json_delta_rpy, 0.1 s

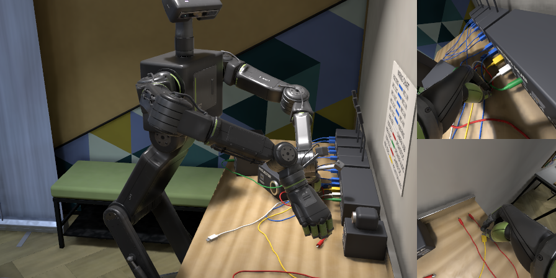R 611 -333 150, 17 30 -94, 74 -67 -8, 0, tips 10 46 123, 21 48 123, 7 44 68, -10 41 61, -22 40 55. L 481 89 17, 12 7 -99, 25 -97 -3, 0, tips 14 -41 125, 17 -51 125, 6 -44 67, -10 -40 59, -21 -40 54. Base. Camera 846 -1393 794, -44 83 -35, 89 46 0

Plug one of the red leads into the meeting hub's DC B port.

{"left": {"position": {"x": 2.0, "y": -5.1, "z": 0.1}, "rotation": {"roll": 0.0, "pitch": 0.0, "yaw": -1.3}, "middle": {"middle_x": 0.0, "middle_y": 0.0, "middle_z": -1.9}}}
